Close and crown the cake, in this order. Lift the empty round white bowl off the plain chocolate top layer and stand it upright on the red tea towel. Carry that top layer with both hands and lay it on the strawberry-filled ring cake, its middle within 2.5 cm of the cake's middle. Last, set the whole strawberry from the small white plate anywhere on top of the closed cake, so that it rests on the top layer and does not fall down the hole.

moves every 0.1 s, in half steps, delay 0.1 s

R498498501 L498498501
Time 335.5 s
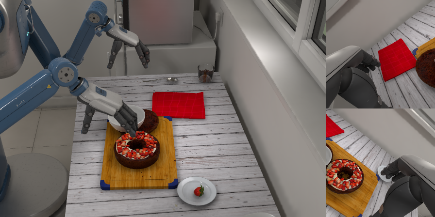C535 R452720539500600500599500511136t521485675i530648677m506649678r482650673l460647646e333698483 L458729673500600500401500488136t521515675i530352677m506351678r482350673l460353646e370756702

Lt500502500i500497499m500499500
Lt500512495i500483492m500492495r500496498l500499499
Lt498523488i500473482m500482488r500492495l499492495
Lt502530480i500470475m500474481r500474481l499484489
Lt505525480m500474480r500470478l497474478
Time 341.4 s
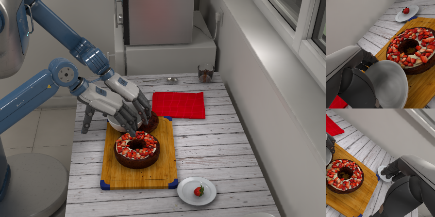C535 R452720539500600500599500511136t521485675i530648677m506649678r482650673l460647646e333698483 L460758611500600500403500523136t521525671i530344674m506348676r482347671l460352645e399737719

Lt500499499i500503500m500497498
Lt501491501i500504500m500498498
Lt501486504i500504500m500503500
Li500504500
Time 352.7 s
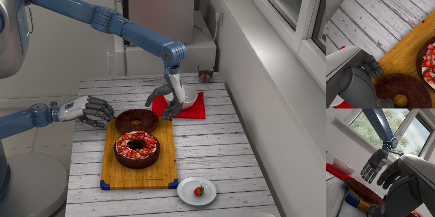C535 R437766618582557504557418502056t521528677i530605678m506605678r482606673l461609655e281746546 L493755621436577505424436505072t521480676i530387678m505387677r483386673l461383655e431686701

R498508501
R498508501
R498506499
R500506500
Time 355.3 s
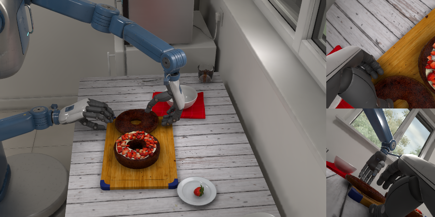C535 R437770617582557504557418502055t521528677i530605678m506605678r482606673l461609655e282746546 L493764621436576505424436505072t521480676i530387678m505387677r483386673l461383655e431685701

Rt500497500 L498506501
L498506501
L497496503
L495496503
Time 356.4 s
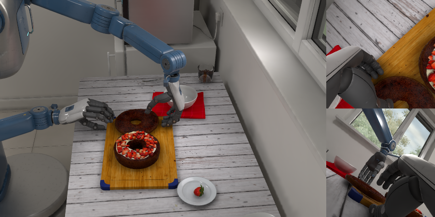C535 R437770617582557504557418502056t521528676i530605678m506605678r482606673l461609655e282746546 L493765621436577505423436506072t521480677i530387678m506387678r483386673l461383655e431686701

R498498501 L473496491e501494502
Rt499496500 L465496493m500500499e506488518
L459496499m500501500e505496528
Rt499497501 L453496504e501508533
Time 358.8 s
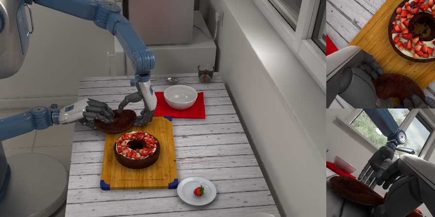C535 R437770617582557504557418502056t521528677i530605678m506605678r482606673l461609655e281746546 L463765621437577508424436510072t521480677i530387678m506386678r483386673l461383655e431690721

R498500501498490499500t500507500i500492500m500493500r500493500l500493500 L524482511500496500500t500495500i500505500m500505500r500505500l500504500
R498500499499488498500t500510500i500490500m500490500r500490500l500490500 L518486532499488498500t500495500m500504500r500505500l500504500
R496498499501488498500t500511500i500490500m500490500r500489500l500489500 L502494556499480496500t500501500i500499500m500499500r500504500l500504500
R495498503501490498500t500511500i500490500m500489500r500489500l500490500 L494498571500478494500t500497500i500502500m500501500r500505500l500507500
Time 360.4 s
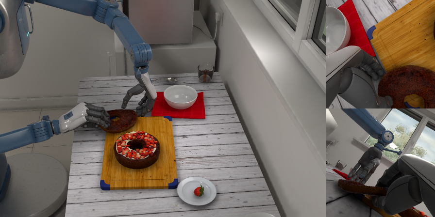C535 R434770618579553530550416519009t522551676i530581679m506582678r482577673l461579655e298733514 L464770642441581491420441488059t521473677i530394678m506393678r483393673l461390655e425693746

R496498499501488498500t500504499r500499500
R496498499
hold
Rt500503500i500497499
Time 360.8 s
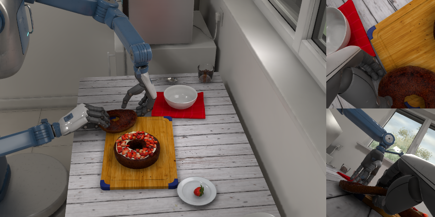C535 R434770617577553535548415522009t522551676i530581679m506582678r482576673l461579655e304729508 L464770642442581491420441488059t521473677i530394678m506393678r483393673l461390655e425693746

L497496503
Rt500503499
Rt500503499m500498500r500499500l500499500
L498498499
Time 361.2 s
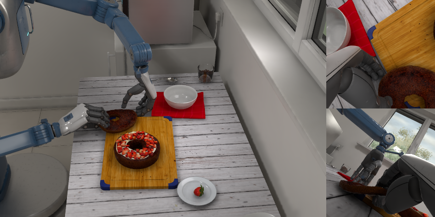C535 R434770618577553535548415522009t522551677i530581678m506582678r482576673l461578655e304729508 L464770643442581491420441488059t521473677i530394678m506393678r483393673l461390655e425693747

L499498496
Rt500502500 L498498491
L499498489
L498498491
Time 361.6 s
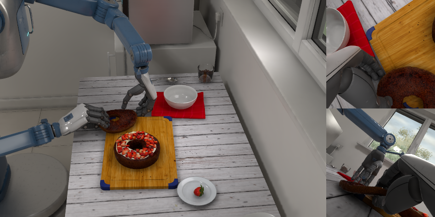C535 R434770617577553535548415522009t521550677i530580678m506581678r482575673l461578655e304729508 L464770641441581491420441488059t521473677i530394678m506393678r483393673l461390655e425693745

Rr500499500 L498498491
Rt500504499l500499500 L498498491
L497498503
hold
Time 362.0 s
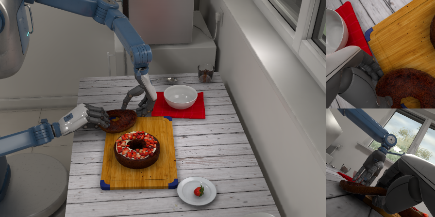C535 R434770618577553535548415522009t521550677i530580678m506581678r482575673l461577655e304729508 L464770640441581491420441488059t521473677i529394678m506393678r483393673l461390655e426694743

Li501500500
Rt500503499
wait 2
L493500502
L488500505
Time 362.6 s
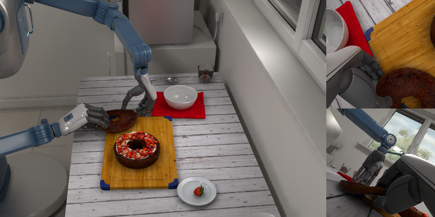C535 R434770617577553535548415522009t522550677i530580678m506581678r482575673l461577655e304729508 L464770640442581491420441488059t521473677i530394678m506393678r483393673l461390655e426694744

L481500503
L477498502
L473498501
L471498501
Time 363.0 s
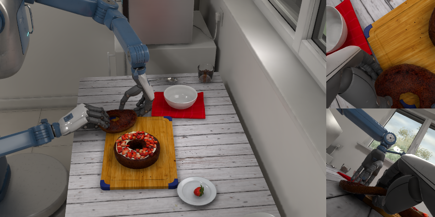C535 R434770617577553535548415522009t522550677i530580678m506581678r482575673l461577655e304729508 L461771640442581491420441488059t521473677i530394678m506393678r483393673l461390655e425695746

L471498501
L471498501
L471498501
L471498501
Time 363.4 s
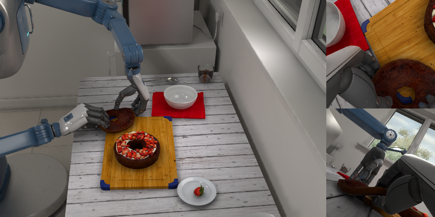C535 R433770617577553535548415522009t521550677i530580678m506581678r482575673l461577655e304729508 L455771640442581491420441488059t521473677i530393678m506393678r483393673l461390655e424696748

L475498502i500501500
L479498501500500500500
L484498500
L488498499
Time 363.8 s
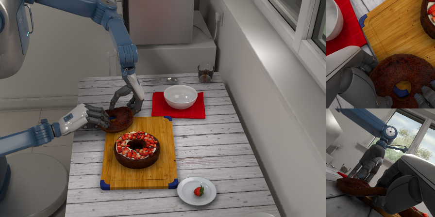C535 R433770617577553535548415522009t521550677i530580678m506581678r482575673l461577655e304729508 L451771640442581491420441488059t521473677i530393678m506393678r483393673l461390655e423697749

hold
hold
L498496501
hold
hold
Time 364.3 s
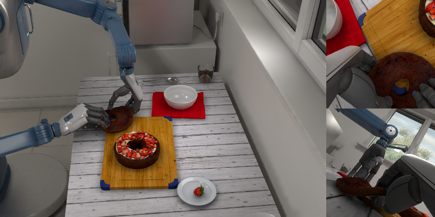C535 R433770617577553535548415522009t521550677i530580678m506581678r482575673l461577655e304729508 L449771640442581491420441488059t521473677i530394678m506393678r483393673l461390655e423697749

hold
L499498502499494502500t500497500i500504500m500503500r500503500l500504500
L501498502499488502500t500493500i500507500m500507500r500507500l500507500e501500498
L504498501499486502500t500490500i500510500m500509500r500510500l500510500
L504496501499486502500t500489500i500510500m500510500r500511500l500510500
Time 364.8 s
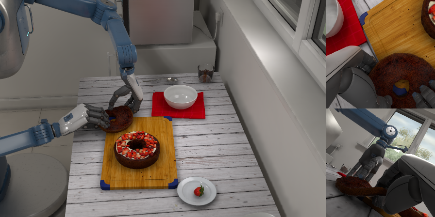C535 R433770617577553535548415522009t521550677i530580678m506581678r482575673l461577655e304729508 L449771640441580488421440484052t522471677i530397678m506397678r483396673l461394655e422697750

L502496501499486504500t500489500i500511500m500510500r500511500l500510500
L501496502499486504500t500490500i500511500m500511500r500511500l500510500
L501498502499486502500t500490500i500512500m500511500r500511500l500511500
L501498502499486502500t500491500i500506500m500505500r500505500l500505500
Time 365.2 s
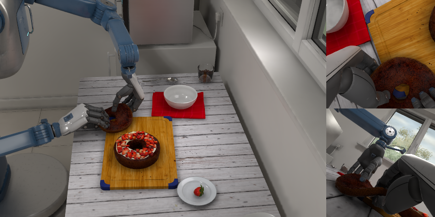C535 R433770617577553535548415522009t521550677i530580678m506581678r482575673l461577655e304729508 L450770639441579481425438476026t522457677i530410678m506410678r482410673l461407655e422698750

L503498503499486502500t500496500i500506500m500505500r500505500l501504500
L503496503499486502500t500498499i500504499m500501500r500504500l500503500
L503496503499486504500t500494498i500507498m500503499r500507500l500507500
L501498502497486503500t500493498m500503499r500507499l500507500
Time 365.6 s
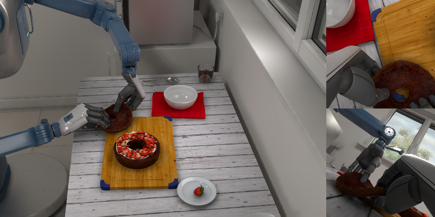C535 R433770617577553535548415522009t521550677i530580678m506581678r482575673l461577655e304729508 L451770639442578475429437469015t521452677i530416679m506416678r482417673l461415655e421699751

L501498504498486501500t500494499
L501496504499486502500t501496499
L503496503499486502500
L501498502498486501500r500501500e499500504
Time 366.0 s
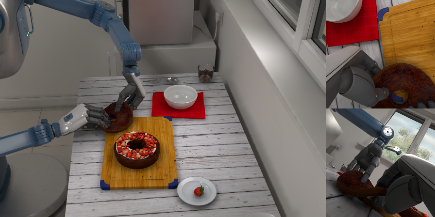C535 R433770617577553535548415522009t521550677i530580678m506581678r482575673l461577655e304729508 L452770639444576468434435462011t521450677i530419678m506418678r482423673l461422655e420701752

L501498504497486503500
L501498504499486504500
L501498504t500496499
hold
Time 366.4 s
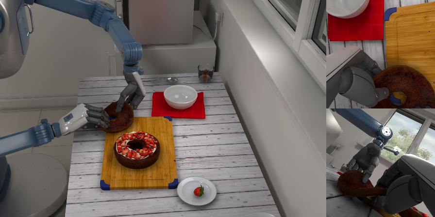C535 R433770617577553535548415522009t521550677i530580678m506581678r482575673l461577655e304729508 L453770639445574461439433457010t521450676i530419678m506418678r482423673l461422655e419702753

Lt501495499
Lt501495499
R498494501 L498494501i499504499
R498478501 L498476501
R498458501 L498458501
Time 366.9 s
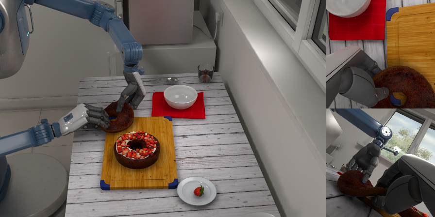C535 R433770617577553535548415522009t521550677i530580678m506581678r482575673l461577655e304729508 L453769639446574461440433456009t521449676i530420678m506418678r482423673l461422655e419702753

R497446503 L499446502
R498442501 L498440501r500502500
R498440501e480498507 L499438502
R497440503e479500509 L498440501500500500500
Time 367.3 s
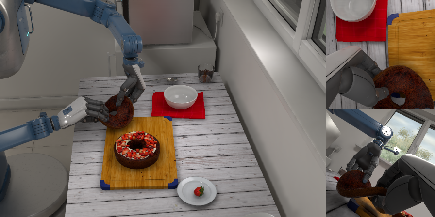C535 R434760617577553535548415522009t521550677i530580678m506581678r482575673l461577655e301727508 L453759639446574460440433456009t521449676i529420678m506418678r482424673l461422655e421698754

R497440503e481502509 L498440501
R498440501e486500507 L499442502
R498446501e493500502 L499450502m500501500
R498458501e500498500 L500456500t500497499
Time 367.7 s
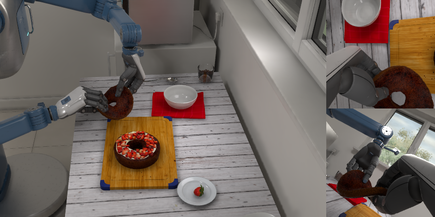C535 R433748617577553535549415522009t521550677i530580678m506581678r482574673l461577655e296727509 L453747640447575460440434455009t521449676i529420678m506419678r482424673l461422655e423692755

R498476501e502500501 L498474501
Li500502500
R497496503
hold
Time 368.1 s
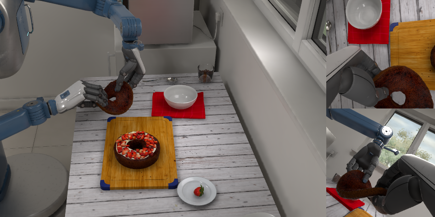C535 R433742617577553535548415522009t521550677i530580678m506581678r482575673l461577655e296726509 L453741640446575461440433455009t521449676i529420678m506419678r482425673l461422655e424689754

Lt500498500l500501500
hold
hold
Lm500501500
Re490510516 Lr500502500
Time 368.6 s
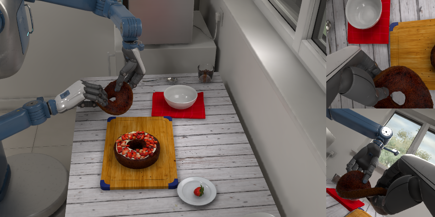C535 R433742618577553535548415522009t521550677i530580678m506581678r482574673l461577655e296726509 L453742640446574460440433455009t521450677i530420679m506419678r482425673l461423655e424690754

Re472520534 Ll500501500
Re463526546
Re462526550
Re464524550
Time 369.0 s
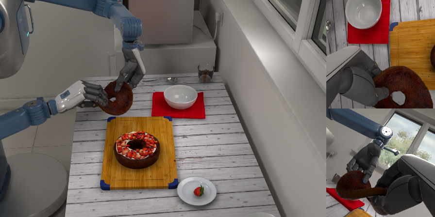C535 R433742618577553535548415522009t521550677i530580678m506581678r482574673l461577655e290730515 L453742640446574460440433456009t521450677i530420679m506419678r482426673l461423655e424690754

Re468522551
Re470522550
Re476520545
hold
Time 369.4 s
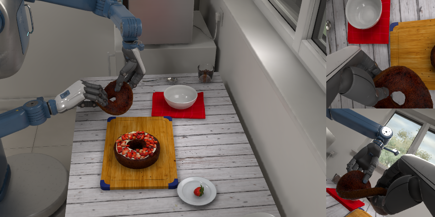C535 R434742618577553535548415522009t521550677i530580678m506581678r482574673l461577655e282734526 L453742640446574460440433456009t521450677i530420679m506419678r482426673l461424655e424690754

Re488512530
hold
hold
Re495508517
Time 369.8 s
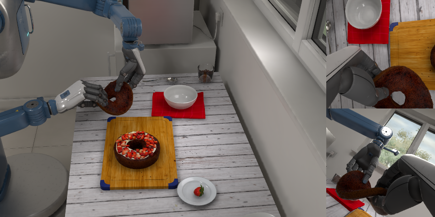C535 R434742618577553535548415522009t521550677i530580678m506581678r482574673l461577655e278737533 L453742640446574461440433456009t521450677i530420679m506419678r482426673l461424655e424690754

R503498490501498498500 L502498492498498499500
R514496471501494498500 L511496476498494499500
R527494451500492500500 L518496457500490500500
R536496435500490500500e539494454 L526496443500488500500e519492443
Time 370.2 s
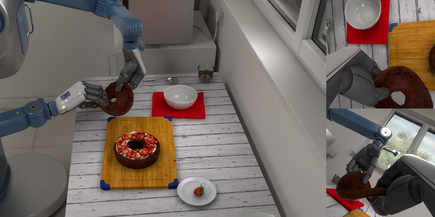C535 R435742615577553537547415523009t521550677i530580678m506581678r482574673l461577655e276738536 L454741637447574459441433455009t521450677i530420679m506419678r482426673l461424655e425690752

R537496429500488500500e534502474 L528496435501488498500
R537494429500488500500e535506478 L527492437501486498500
R538494434500490500500e542506474 L526492441501486498500
R538494434500490500500e545506473 L526494441499486498500
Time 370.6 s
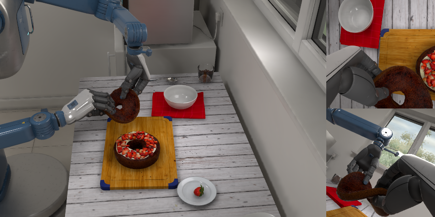C535 R443742600573553544545415527009t521550677i530580678m506581678r482574673l461577655e283737529 L461741623450574455446433449009t521450677i530420679m506419678r482426673l461424655e429688739

R539494432500490500500e546504473 L527496439499486498500
R539494430498490499500e551504472 L527494437501486498500
R539494430498490499500e553502471 L527494437501486498500
R539492430500490500500 L527494439499486498500e511472435
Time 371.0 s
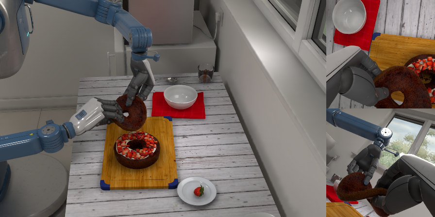C535 R452741586569553550543415531009t521550677i530580678m506581678r482574673l461577655e293739524 L468740610455574450451433444009t521450677i530420679m506419678r482426673l461424655e431687725

R539492432500490500500 L527494439499486498500e514450440
R539494432498490499500 L529492439499486498500e515434436
R536498435498490499500 L525498445499488498500e510440439
R533504438500490500500 L520508458499490498500e504464447
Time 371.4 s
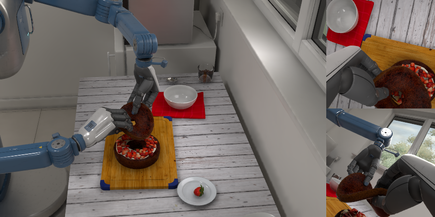C535 R461741571564553556540415535009t521550677i530580678m506581678r482574673l461577655e305739518 L474740595460574446456433440009t521450677i530420679m506419678r482426673l461424655e434677711

R524514455500492500500 L511520474501492498500
R514526479 L506526491
R503532495 L500528500
R498532501 L497528503
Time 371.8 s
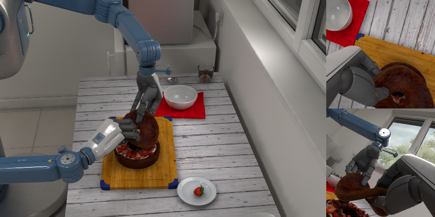C535 R467744561560552560537415537009t521550677i530580678m506581678r482574673l461577655e313739515 L478745588463574445459433438009t521450677i530420679m506419678r482426673l461424655e434674703

R498530501 L495526503
R498528501 L497526503
R498520501 L498518501
R498508501 L498508501
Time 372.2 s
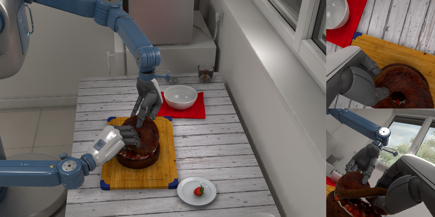C535 R467752561561552560537415537009t521550677i530580678m506581678r482574673l461577655e314742518 L478751588463574444459433438009t521450677i530420679m506419678r482426673l461424655e433678703

R498498501498500501500
hold
hold
hold
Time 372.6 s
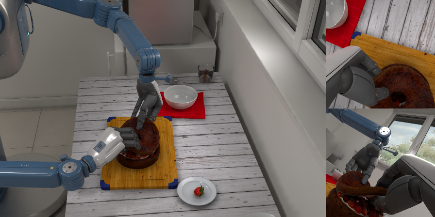C535 R467753561560553559538415537009t521550677i530580678m506581678r482574673l461577655e314742518 L478753588463574444459433438009t521450677i530420679m506419678r482426673l461424655e433679703

hold
R497496503
hold
hold
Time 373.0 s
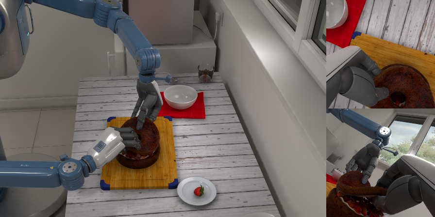C535 R467753561560553559538415537009t521550677i530580678m506581678r482574673l461577655e314742518 L478753588463575444459433438009t521450677i530420679m506419678r482426673l461424655e433679703

hold
R499494502501500498500t500501500i500501500m500501500r500502500l499503500 L496494499t500499500i501500500m500499500r500498500l500497500
R499492504t500491500i500511501m500511501r500511500l497514502 L496492499t500509501i501490501m500489501r500486501l498488502
R499490504t500479500i500519500m500523500r500526501l499525501 L494490498t500521500i500478500m500485500r500478500l497475502
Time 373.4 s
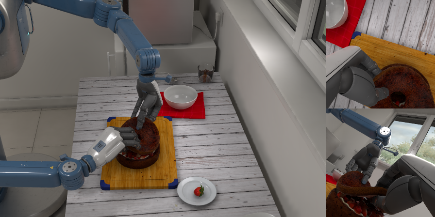C535 R467753561561553559538415537009t521550677i530580678m506581678r482575673l461577655e314742518 L478752588463575444459433438010t521450677i530420679m506419678r482425673l461423655e433678703

R499488504t500476499i500523500m500519499r500532500l501524500 L496490499t500524499i499473499m500480499r501475499l500475500
R497488497t500480498i500519499m500517499r500521499l501516499 L497490505i499479498m500484499l501484499
R494490490t500487499i500511500r500510499l501513499 L499492512i500490499m500485500r500487499l502488498
R491490485 L502492517i500498500m500490500r500492500l501492499
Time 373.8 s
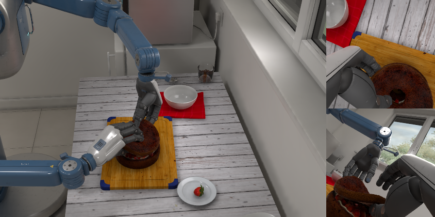C535 R467751561561553559537415537058t521525676i530605678m506604678r482607673l460605656e314741518 L478751588463575444459433438058t521474677i530392678m506397678r483398673l460396656e433678703

R491490485l501505499 L503490519i500502500m500495500
R491490485t501500500r500501500 L501490519m500501500r500498500
R491490487t501502500 L500492516i500502500m500503500e503490505
R491492487t501504500 L500492515e501494504
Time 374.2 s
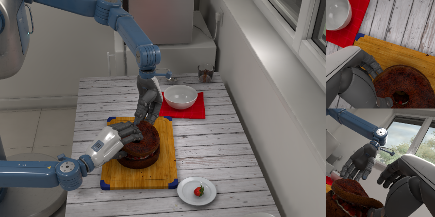C535 R466750557561553559537415537070t521518676i530609678m506609678r482609673l461613655e313740516 L479750591464575444459433438065t521476676i530390678m506388678r483390673l461388655e434677706

R491492487t500504500 L502492517e500498506
R491492487t500504500 L502494517i500501500
R491492487t500504500 L502494517
R491492487t500504500 L500492516
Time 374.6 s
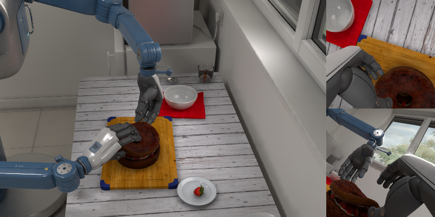C535 R465748554561553559537415537067t522521676i530609678m506609678r482610673l461613655e311739516 L479749594464575444459433438064t521476676i530391678m506390678r482390673l461388655e434676709

R491492487 L500492516
R493492488t499500500 L500494516
R493492488 L500494516
R494494492 L501496511
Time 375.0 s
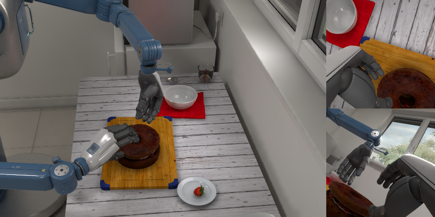C535 R463747551561553559537415537063t522524676i530609678m506609678r482610673l461613655e310738515 L480748597463575444459433438064t521476676i530391678m506390678r482390673l461388655e434676712

hold
hold
hold
hold
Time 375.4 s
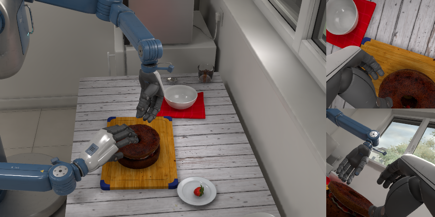C535 R463747550561553559538415537064t521524676i530609678m506609678r482610673l461613655e310737514 L480748599463574444459433438064t521476676i530391678m506390678r482390673l461388655e434676713

hold
hold
hold
R505476483495496503500e519482474 L497478520
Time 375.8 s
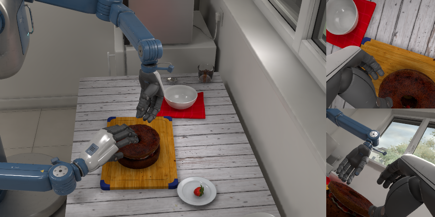C535 R463747550561553559538415537064t521524676i530609678m506609678r482610673l461613655e310737514 L480748599463575444459433438064t521476676i530391678m506390678r482390673l461388655e434676713

R512454462490494508500e532460449 L497456536
R524438448482490512500e552448435 L497442549
R538440444476488514500e570432423 L496438555
R554454452473488516500 L492436562502506499500
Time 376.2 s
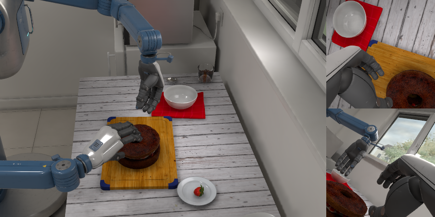C535 R466740543555560558540420545064t521524676i530609678m506609678r482610673l461613655e315730506 L480741605464575444459434437064t521476676i530391678m506391678r482390673l461388655e435672720

R563474465471486517500 L486438567507510496500
R566490476470488519500 L480446567513514491500e500456546
R565494480471488517500 L476458566516518488500e500454539
R554498483476490514500 L475468555516520488500e499462529
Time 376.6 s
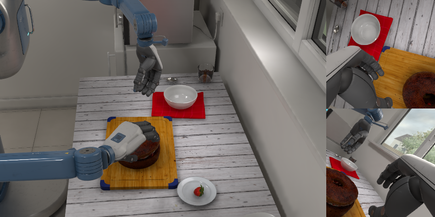C535 R480735533538579547544439566064t521524676i530609678m506609678r482610673l461613655e336710489 L477728620465580452451441436064t521476676i530391678m506391678r482390673l461388655e435664733

R541498486481494509500e573450482 L480476544513516489500e500470516
R534498490483494508500e562466492 L482480537513514491500e501474511
R533500492483494508500e565474497 L483482535512512493500e499478510
R536496491483494508500e564486507 L487484527510510494500
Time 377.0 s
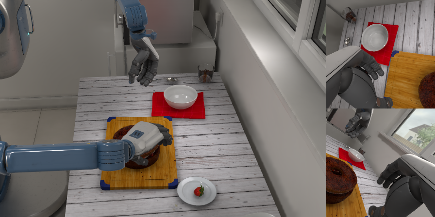C535 R490736530528588538543453577064t521524676i530609678m506609678r482610673l461613655e352697484 L473723630467587464439452437064t521476676i530391678m506391678r482390673l461388655e435657740

R534500490484494506500e566508517 L490490522507508496500
R533498492484494506500e566518526 L492492516505506497500
R533498492485494509500e571520529 L490492514503504497500
R537498493483494508500e578520535 L493492511502502499500
